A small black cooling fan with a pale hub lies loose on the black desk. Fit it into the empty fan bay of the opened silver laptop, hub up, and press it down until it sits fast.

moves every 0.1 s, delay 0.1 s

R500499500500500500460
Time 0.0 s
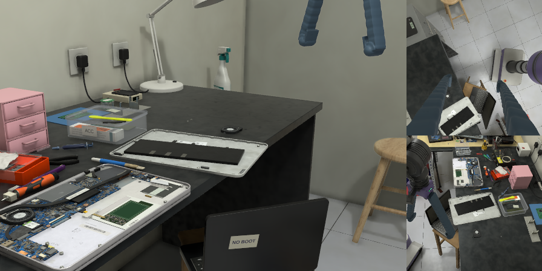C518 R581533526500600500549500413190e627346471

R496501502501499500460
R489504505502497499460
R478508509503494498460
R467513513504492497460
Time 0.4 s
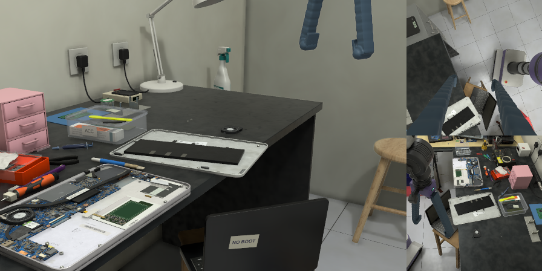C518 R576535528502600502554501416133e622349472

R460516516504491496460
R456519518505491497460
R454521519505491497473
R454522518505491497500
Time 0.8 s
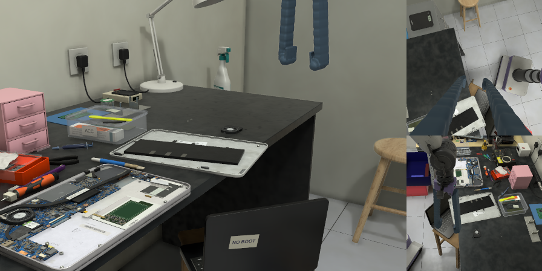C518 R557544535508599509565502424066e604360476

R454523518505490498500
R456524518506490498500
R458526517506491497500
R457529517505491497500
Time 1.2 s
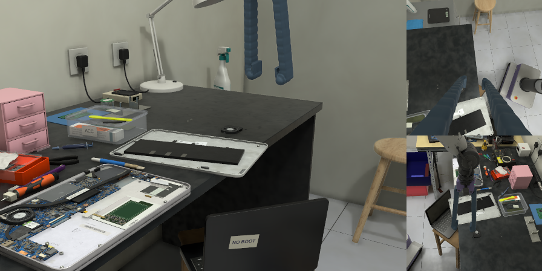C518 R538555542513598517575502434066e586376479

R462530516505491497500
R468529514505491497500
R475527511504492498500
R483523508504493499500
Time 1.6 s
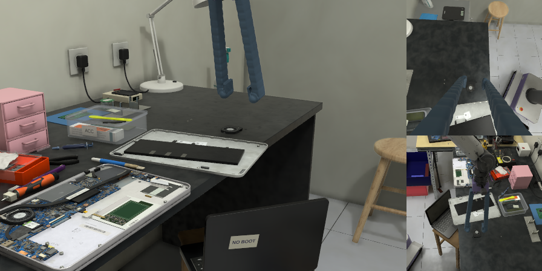C518 R524567548517596523582499443066e574389481

R492515504503496500500
R497507501
R500503501501499501500
R501501500
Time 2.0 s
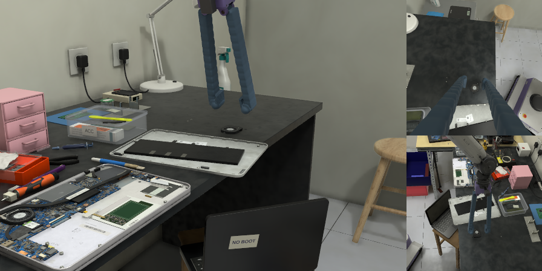C518 R520573549517595526585500447066e568397481

R500500500
hold
hold
hold
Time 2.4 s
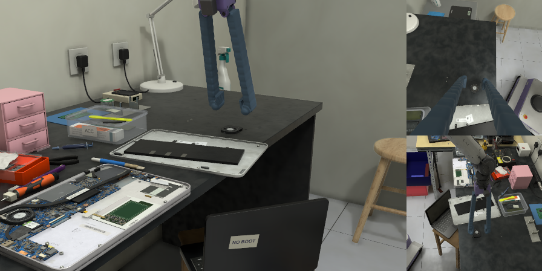C518 R520574549516595527585500447066e568397481

hold
hold
R501498500
hold
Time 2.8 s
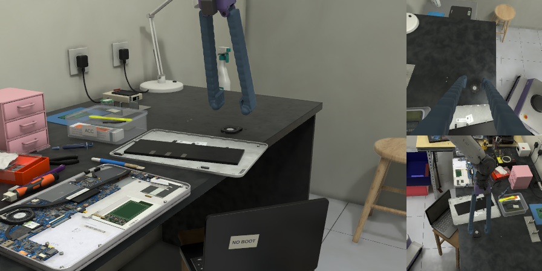C518 R520573549516595527585500447066e568397481

R501498500
hold
hold
R503508500
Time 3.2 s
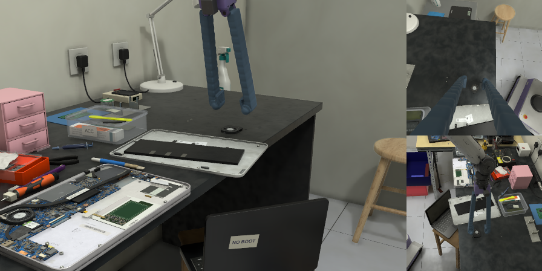C518 R520573549516595527585500447066e568396480

R505518499499500500500
R504523500
R502520500
R501515500
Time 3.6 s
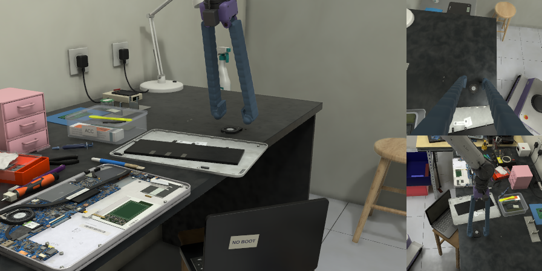C518 R522581549517595526585499447066e567400482

R500512500
R500509500
R501507500
R501504500
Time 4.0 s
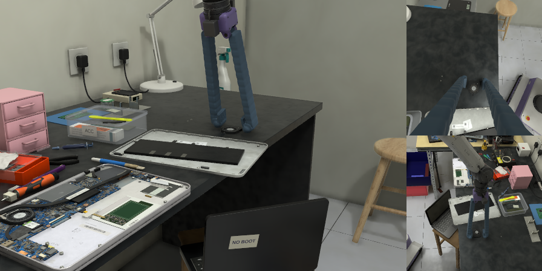C518 R522586549516595526585500447066e565404483

R501504500500500500490
R501504500500500500490
R501504500500500500490
R501505500500500500488
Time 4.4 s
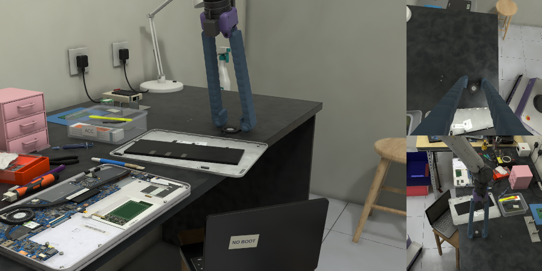C518 R522586549516595526585500447056e565404484

hold
hold
R502505500
hold
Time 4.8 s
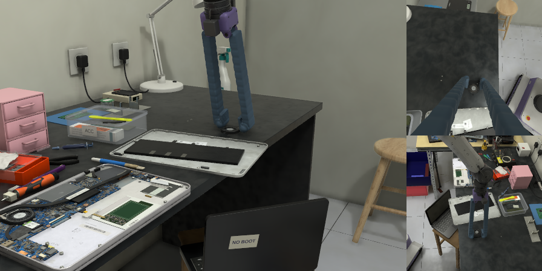C518 R521586549516595526585500447047e565404484

hold
hold
R501499500501500499500
R500492499502500499500
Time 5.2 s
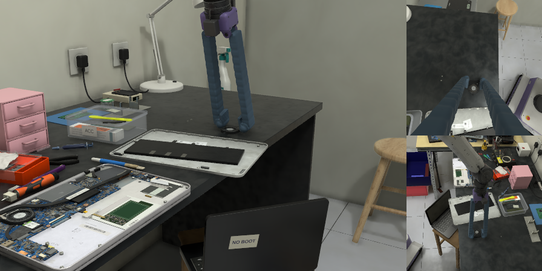C518 R521586549516595526585500447047e565404484

R497482495503500498500
R493474490504500498500
R484474480504500498500
R484480478503500498500
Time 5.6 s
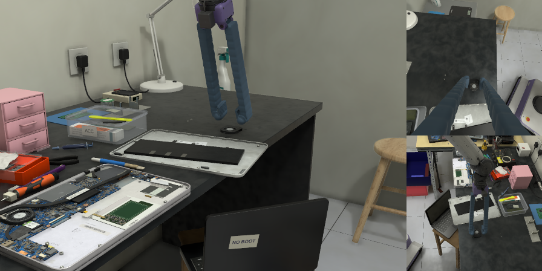C518 R518577544518593531585501447045e563399476

R490490488
hold
hold
hold
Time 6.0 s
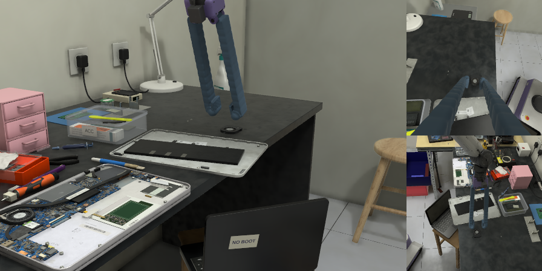C518 R515575541519593532585500447045e562399472

R503500504499500501521
R507503509498499501500
R511506514497499502500
R512508516497499502500
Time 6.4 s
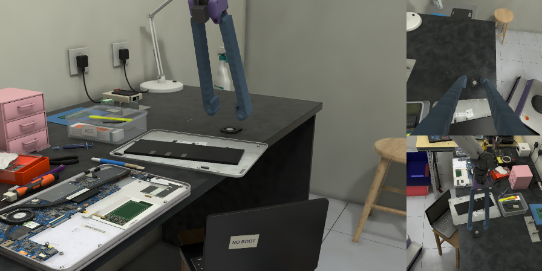C518 R517576543518594530585500448066e563399475

R512509515497499502500
R509509511
R505507507499500501500
R501505502
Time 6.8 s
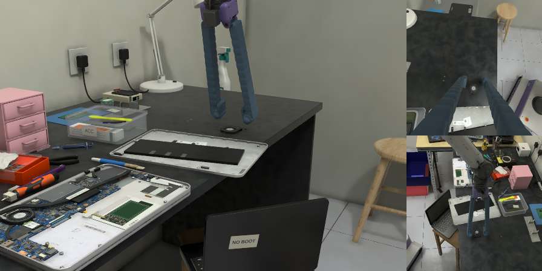C518 R521581549516595527586500449066e567400482

R501502500
hold
hold
R501503499
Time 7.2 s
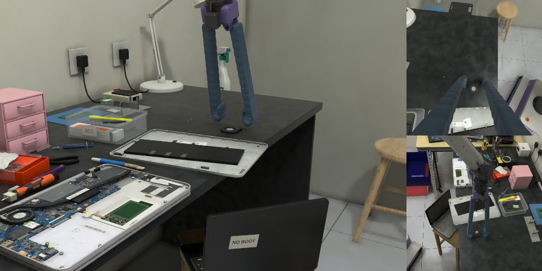C518 R522581549516595527586500449066e567401482

R501506498500501500500
R500507498
R500505499500501500500
R500504500
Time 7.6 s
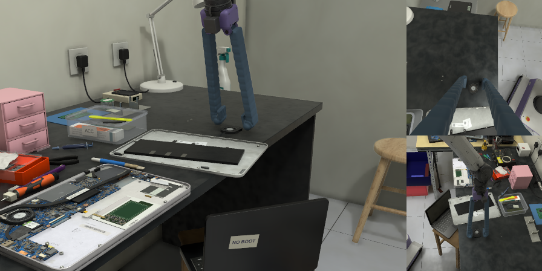C518 R522584549516595527585500448066e566402483

R500504501
R501505500
R501505500
R501505500
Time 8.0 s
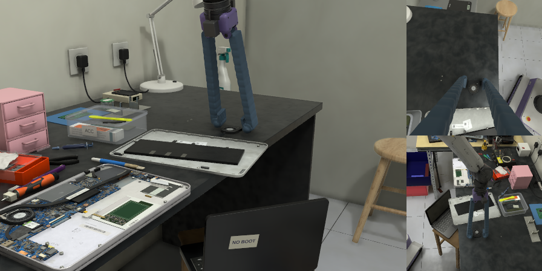C518 R522586549516595526585500447066e565404483

R501505500500500500490
R501505500500500500490
R501505500500500500490
R501505500500500500490
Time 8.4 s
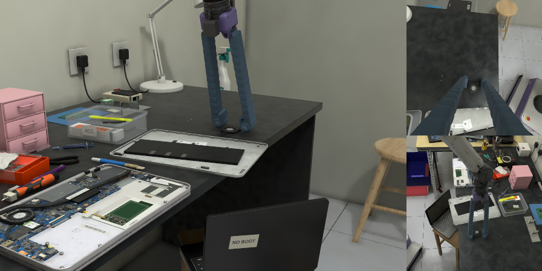C518 R521586549516595526585500447056e565404483

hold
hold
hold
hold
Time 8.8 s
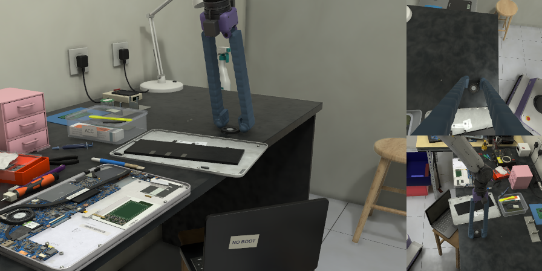C518 R521586549516595526585500447047e565404483

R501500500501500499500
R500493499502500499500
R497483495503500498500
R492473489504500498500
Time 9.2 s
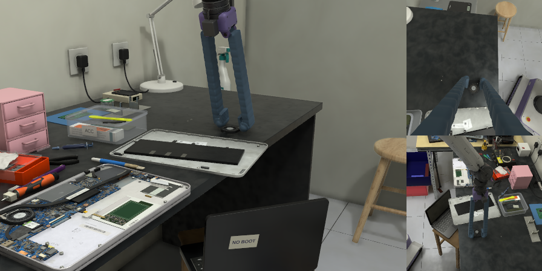C518 R521584548517595528585500447047e565404482

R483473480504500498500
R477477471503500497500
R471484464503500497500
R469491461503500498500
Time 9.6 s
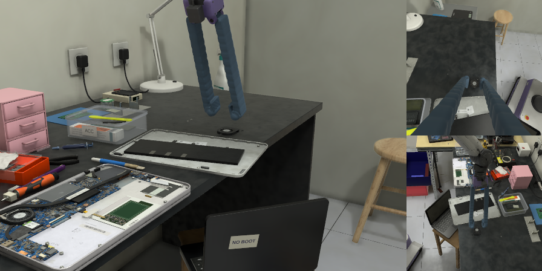C518 R513574538520592533585500448046e561399472

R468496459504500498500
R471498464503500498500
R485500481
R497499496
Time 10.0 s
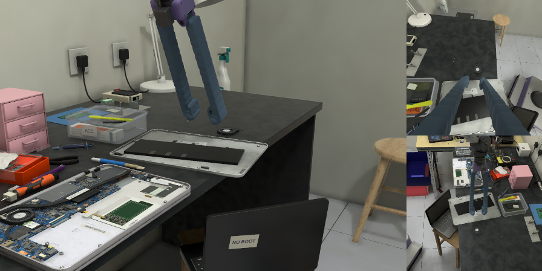C518 R500573521523589538585500448046e552405456

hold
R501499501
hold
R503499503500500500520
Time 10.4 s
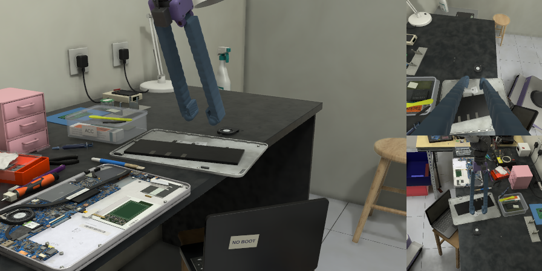C518 R500573522523590537585500448046e552404457

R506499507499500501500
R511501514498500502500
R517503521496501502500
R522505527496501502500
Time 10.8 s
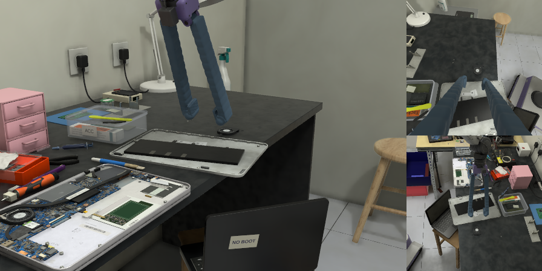C518 R504574526521591536585500448066e554403459

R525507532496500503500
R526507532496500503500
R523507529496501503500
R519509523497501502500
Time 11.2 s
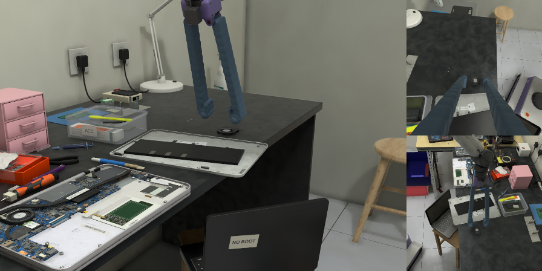C518 R514577539518594529585500447066e561400472

R515508517498500501500
R509506511499500501500
R504505505
R502503501
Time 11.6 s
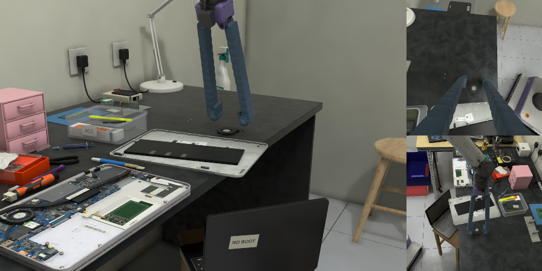C518 R519581546516595526584500446066e565401481

R500501500
hold
hold
hold
hold
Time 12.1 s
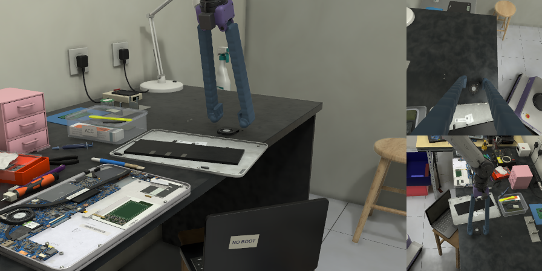C518 R519582546516595526584500446066e565402481

hold
hold
R500499500
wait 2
R500502499
R500505498
R500506499
R500505499499500500500
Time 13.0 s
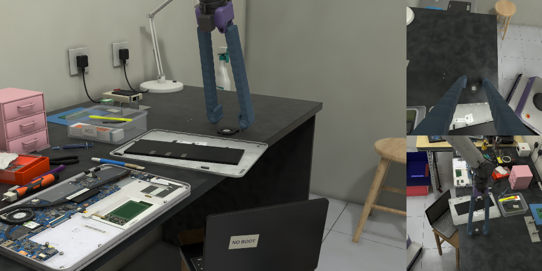C518 R519584546516595526584500446066e564403481

R500504500
R500504501
R500504500
R501505500
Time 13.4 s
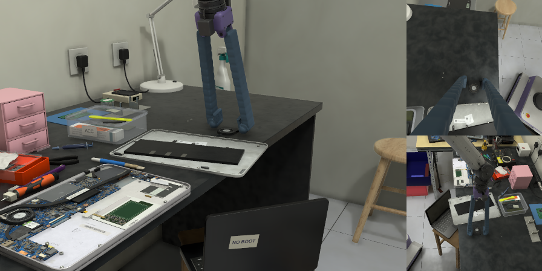C518 R519586545517595525584500446066e563405481

R501504500
R501504500500500499490
R501504500500500499490
R501504500500500500490
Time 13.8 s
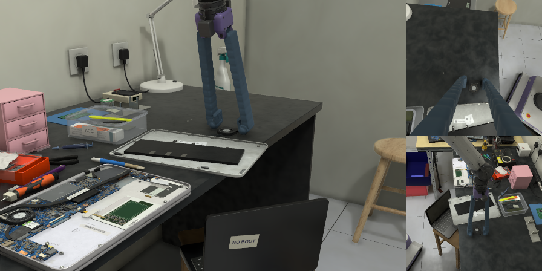C518 R519586545517595526584500446066e563405481

R502505499500500500489
hold
hold
R500505501
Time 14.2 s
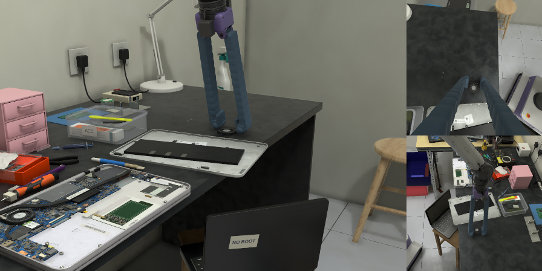C518 R519586545517595526584500446047e563405481

hold
hold
R495503493
R489500485
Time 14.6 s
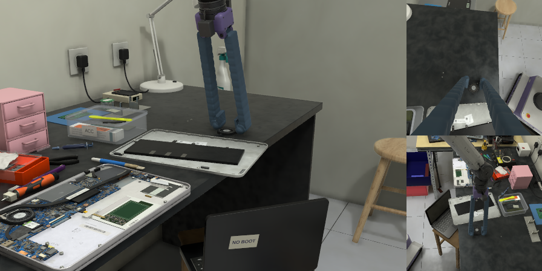C518 R519586545516595526584500446047e563405481

R486494478499500500500
R487489478498500501500
R492495485493500504500
R496503492489500507508
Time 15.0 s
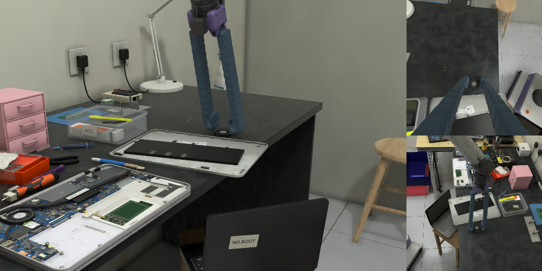C518 R514584537516596524584500446046e561403476

R499505500492500506500
hold
hold
R500500500
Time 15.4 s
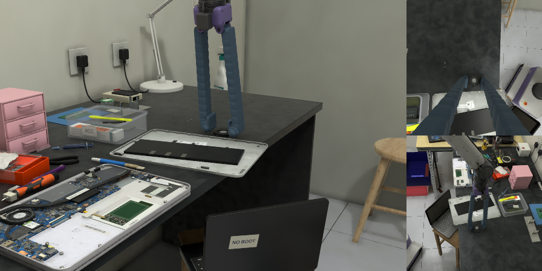C518 R513585535509598515584500447054e565402481

R501500500
R500501500
hold
hold
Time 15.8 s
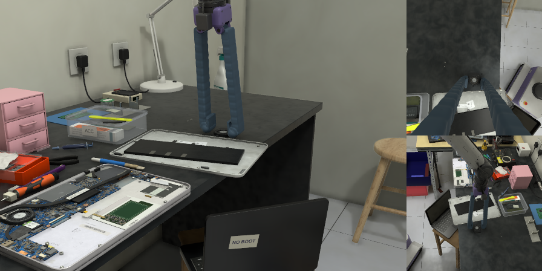C518 R513586535509598515584500446054e565402482

hold
R500499500
R501499501500500500506
R505497508503500498500
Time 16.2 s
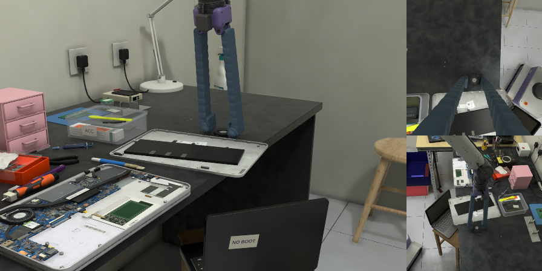C518 R512586535509598515584500446054e565402482

R510496515507500495500
R511497516508500495500
R509500515507500495500
R506504509505500497500
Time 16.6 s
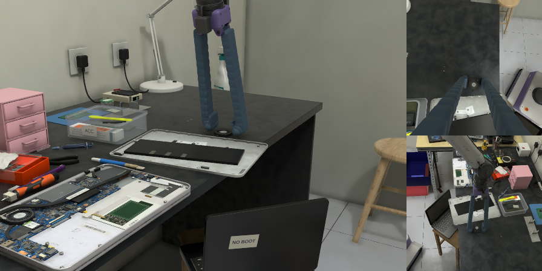C518 R515585540514597522584500446060e564403480

R502509503
R502508500500500499487
hold
hold
